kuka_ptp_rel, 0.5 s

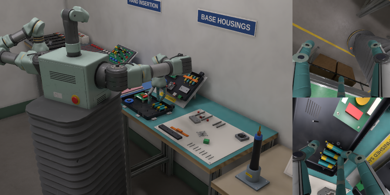R joints 87 31 -103 89 -118 91 -124, 533 -166 826, -2 1 -100, 91 -42 -3, 41, tips 0 -69 147, 7 3 147, -9 3 147. L joints 113 97 -79 138 -128 151 -72, 220 421 1041, 0 0 -100, 56 -83 0, 142, tips 0 82 147, 71 -41 147, -71 -41 147. Torso joints 329. Base. Camera -1076 -988 1711, 78 44 -44, 48 -88 -2

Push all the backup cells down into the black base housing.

R: PTP_REL {A1 0.42, A2 0.62, A3 -0.11, A4 5.13, A5 -1.92, A6 0.16, A7 4.68}
R: GRIP(38.3)
R: SET_thumb({thumb_x 0.0, thumb_y 2.7, thumb_z 0.0})
L: PTP_REL {A1 -0.02, A2 -0.08, A3 -0.06, A4 -0.06, A5 0.01, A6 -0.07, A7 0.07}
